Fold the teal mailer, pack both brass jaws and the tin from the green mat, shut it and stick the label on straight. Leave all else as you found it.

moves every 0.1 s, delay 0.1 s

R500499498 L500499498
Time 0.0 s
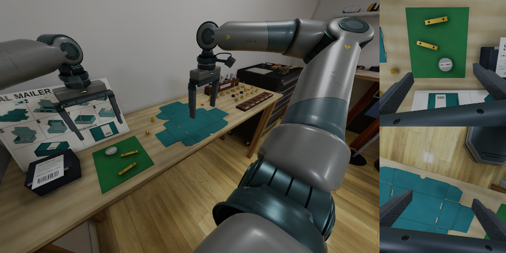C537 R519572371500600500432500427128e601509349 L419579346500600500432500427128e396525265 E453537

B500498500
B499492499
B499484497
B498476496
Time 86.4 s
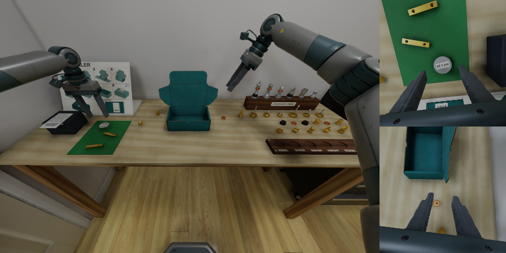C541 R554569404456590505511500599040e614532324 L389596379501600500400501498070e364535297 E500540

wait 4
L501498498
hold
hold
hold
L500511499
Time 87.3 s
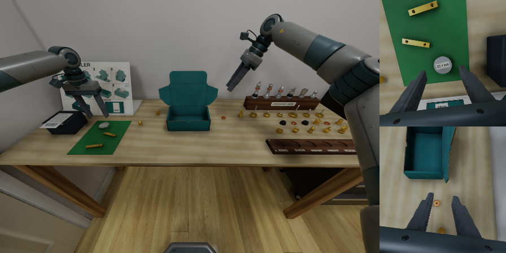C541 R554569404457590505511500599040e614532325 L389596379501600500400501498070e364535297 E500540

L499523500500501501500
L499533500
L499534500
L499531500
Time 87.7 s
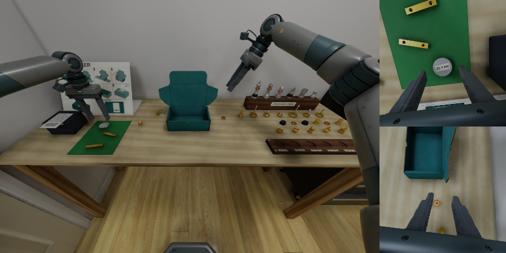C541 R554569404456590505511500599040e614532325 L389602379500600500400500498070e363537298 E500540

L500527499500500500492
L501518499
L501511499500500500492
hold
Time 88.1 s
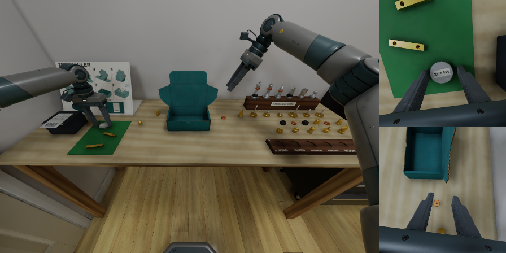C541 R554569404457590505511500599040e614532325 L389612379500600500400500498054e363542298 E500540

L501500499500500500492
L500499499e503497503
L500499499500500500492
hold
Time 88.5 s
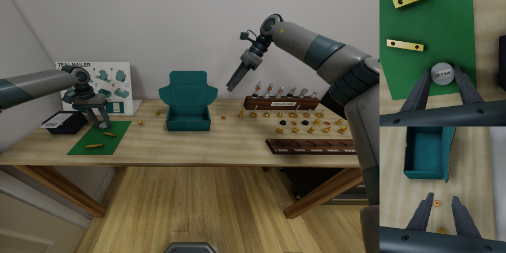C541 R554569404457590505511500599040e614532325 L389613379500600500400500498048e363542298 E500540

L501499499500500500492
hold
hold
L501482499
L501463499
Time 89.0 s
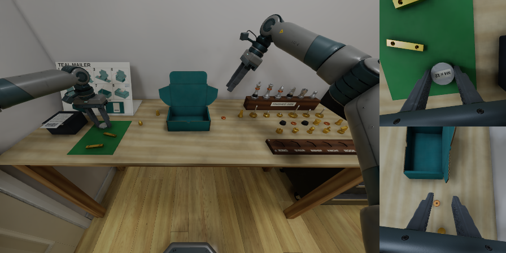C541 R554570404457590505511500599040e614532325 L389613379500600499400500498048e363541298 E500540

L502443499
L506436499
L518442500e514475508
L533454501e519475513
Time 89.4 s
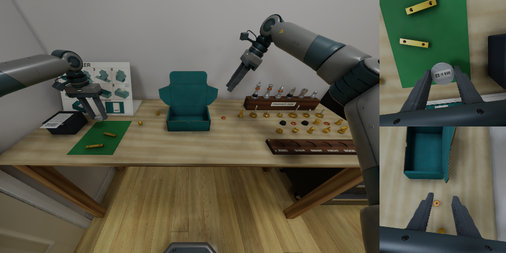C541 R554569404457590505511500599040e614532325 L390594380500600500400500498048e365535298 E500540

L551471502
L565484503
L573493503
L577497503e533492528
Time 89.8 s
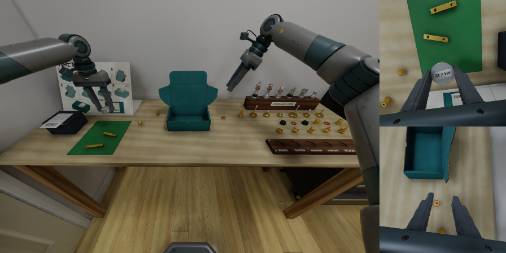C541 R554569404456590505511500599040e614532325 L408587381499600500400499498048e372529304 E500540

L577498503e536492529
L578497503e540491530
L578497502e543493530
L578497503e546494530
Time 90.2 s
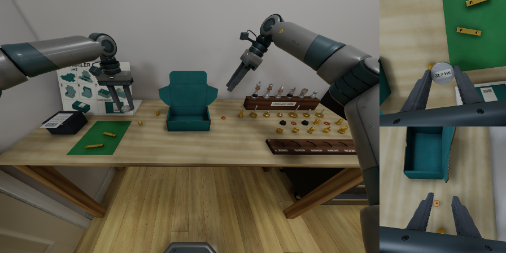C541 R554569404457590505511500599040e614532324 L432587382499600499400499498048e383526313 E500540

L577498503e549494529
L577497503
L577497503
L577497503
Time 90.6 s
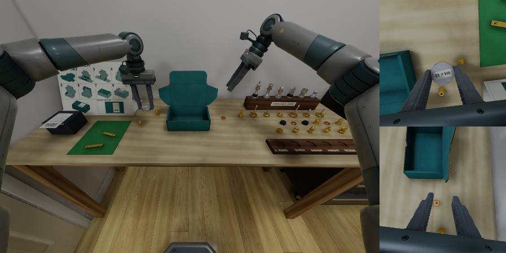C541 R554569404456590505511500599040e614532324 L454586384500600499400500498048e394524320 E500540

L577498503e561497524
L577500504e564498522
L577500504e567499520
L577500505e569503517
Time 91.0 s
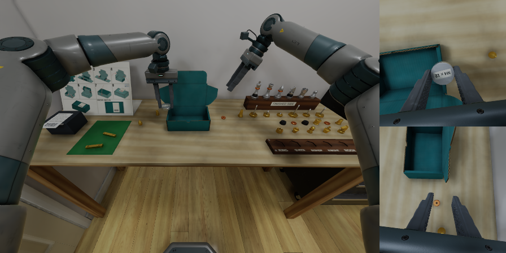C541 R554569404456590505511500599040e614532324 L478586385500600499400500498048e413522327 E500540

L576501505e572505515
L574503505e572507511
L566510505
L555518503
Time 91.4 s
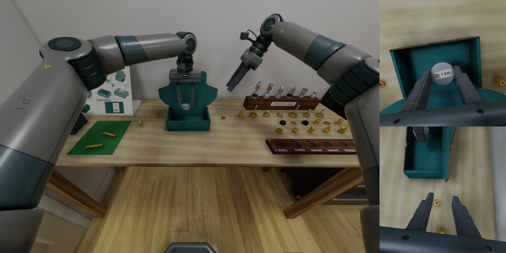C541 R554569404456590505511500599040e613532324 L502587387499600499400499498048e434523332 E500540

L535517502
L517511500
L505503500
hold
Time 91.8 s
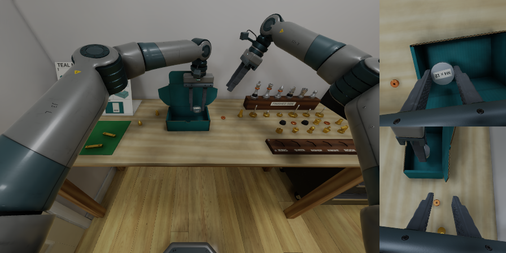C541 R553569404456590505511500599040e613532324 L514592388500600499400500498048e448527334 E500540

hold
hold
hold
hold
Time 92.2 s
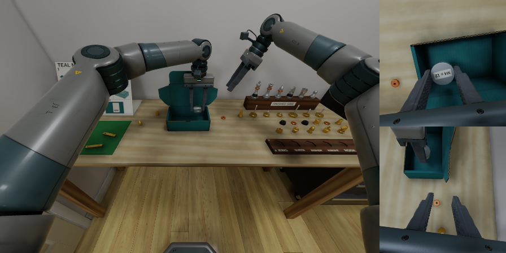C541 R553569404456590505511500599040e613532324 L514592389500600500400500498048e448527334 E500540

L497499498
hold
L497499499
L498499499
hold
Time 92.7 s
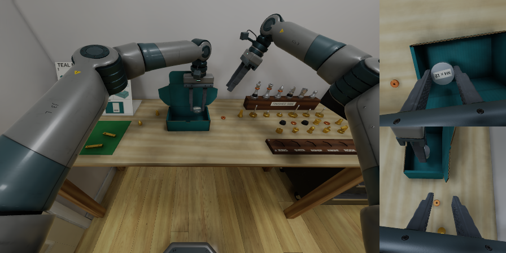C541 R553569404456590505511500599040e613532324 L514592388500600500400500499048e448527334 E500540

hold
L499518499
L499536499501500500500
L498550499e497527507
L498549499e497526506
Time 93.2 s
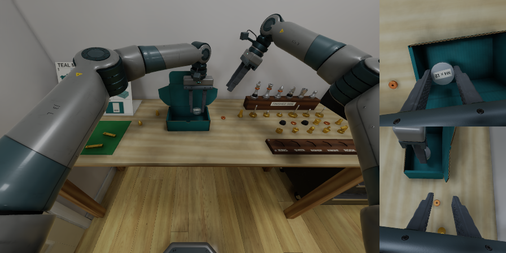C541 R553569404456590505511500599040e613532324 L514598389500600500400500498048e446531336 E500540

L498540499e500522505
L499530498
L499518498
L499508499500500500516
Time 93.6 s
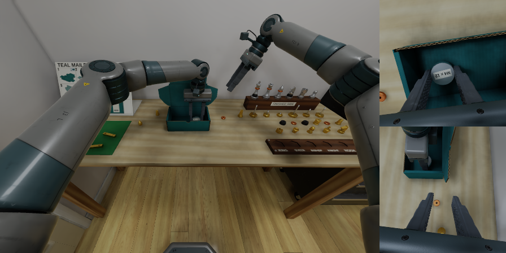C541 R553569404456590505511500599040e614532324 L513610388500600500400500498048e446536336 E500540

hold
hold
hold
hold
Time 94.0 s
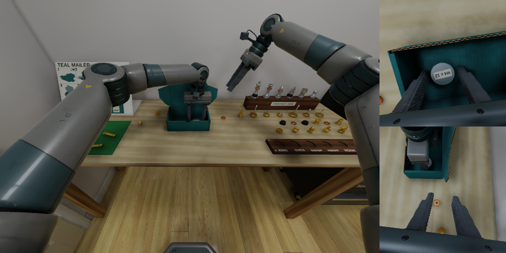C541 R553569404456590505511500599040e613532324 L513613389500600500400500498064e446537337 E500540

hold
L499476498500506500500
L499452498500512500500
L497433498501517499500e503469494
L492431497501519499497e500467493
L477445493500520500500
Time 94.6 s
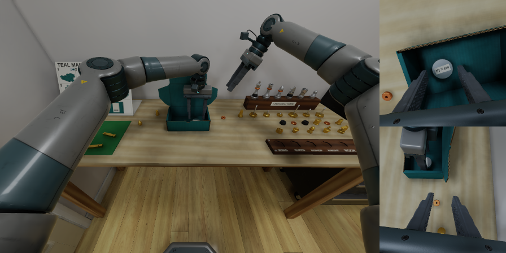C541 R553569404456590504511500599040e613532324 L513602388500600500400500508064e446532335 E500540

L460462489500520500500
L443479485500520500500
L431489483500519500495e433495491
L426494481499519500500e430498487
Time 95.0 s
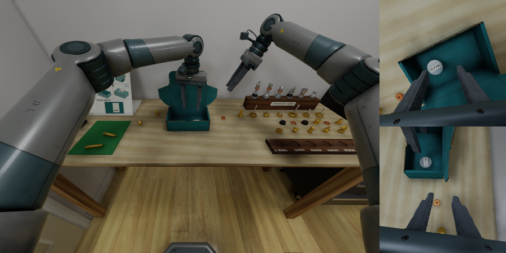C541 R553569404456590505511500599040e613532324 L503588386500600501405500530061e435524333 E500540

L425497480499519500497e430501484
L426499477499520500500e431505481
L427500475500520500500e432507478
L428501472500520500500e434509475
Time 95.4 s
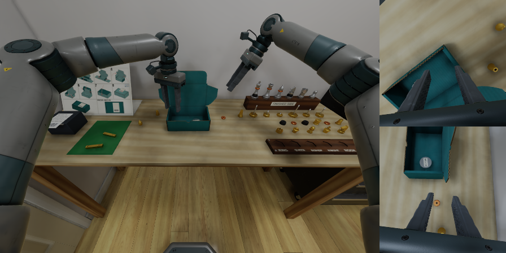C541 R554569404456590505511500599040e614532324 L481586380501600501413500549053e412524328 E500540

L429502470499519501495e436509471
L430502468499519501500e439510468
L430503468499519501497e441511465
L430503468499520500500e442514462
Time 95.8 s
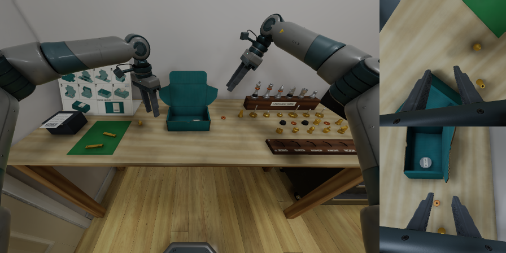C541 R554569404456590505511500599040e614532324 L458587371500600501426500567048e391526318 E500540

L430503468499520500497e444515459
L430503468500520500500e448514457
L430503468500519501497
L430503468500519501500
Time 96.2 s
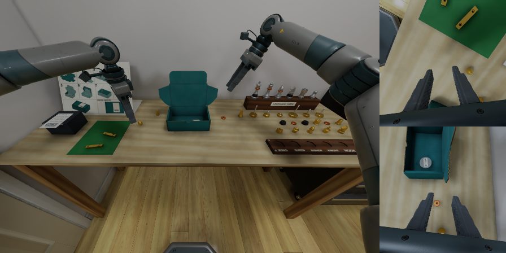C541 R554569404456590505511500599040e614532324 L436588362501600501442500582042e372530305 E500540

L431503468499519501497
L430503468499520500500
L432505469499520500497
L441514472500520500500e470519454
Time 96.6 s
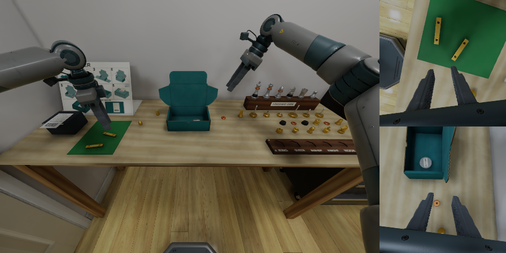C541 R554569404456590505511500599040e614532325 L411590351501600500463500593033e354537284 E500540

L455523478500519501500e478517464
L472522486500514501500
hold
hold
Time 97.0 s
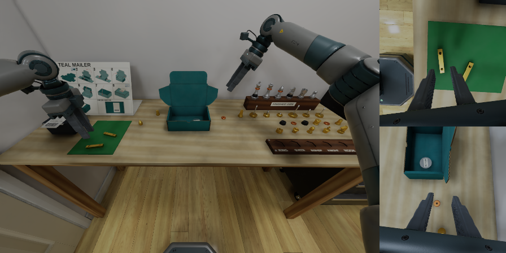C541 R554569404457590505511500599040e614532325 L397596344501600500482500598033e348542275 E500540

hold
hold
hold
hold
hold
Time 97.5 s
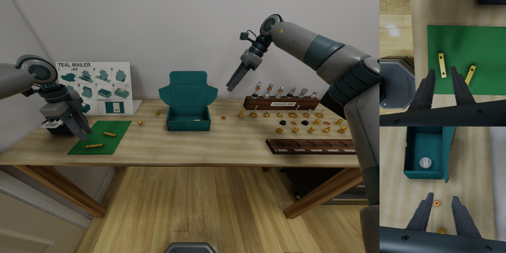C541 R554569404457590505511500599040e614532325 L396597344500600500483500599033e348542274 E500540

L502498499
L503498499
hold
hold
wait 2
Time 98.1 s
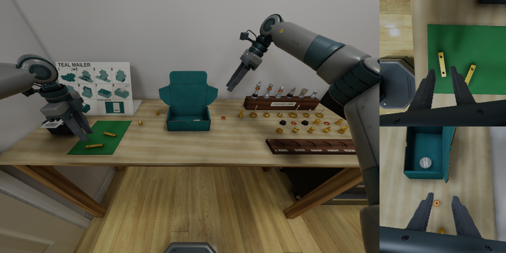C541 R554569404457590505511500599040e614532325 L397596344500600500483500599033e348542275 E500540

L500512500
L499524500
L498533500
L499534500500501500500
L499531499
